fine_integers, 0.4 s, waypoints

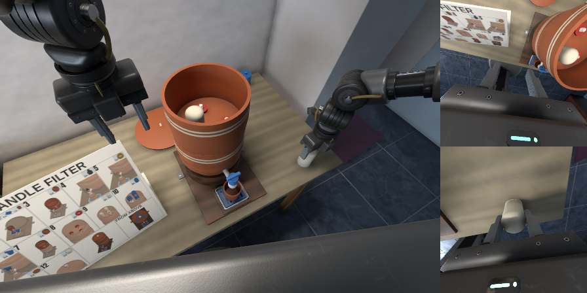R 465 -377 67, 0 0 -100, 34 -94 0, 44. L 380 130 402, 0 0 -100, 36 -93 0, 54. Base. Head -7 57. Camera 119 -9 718, 54 -7 -84, -13 -99 0
46465,-37726,6747,30930,5438,-19,4439,38014,13033,40189,30846,5801,-56,5440,0,0,0,-1308,10000

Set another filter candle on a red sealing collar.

46474,-37742,7410,30923,5427,9,3829,38001,13012,40192,30884,5667,-79,5440,14,0,5,-1214,10000
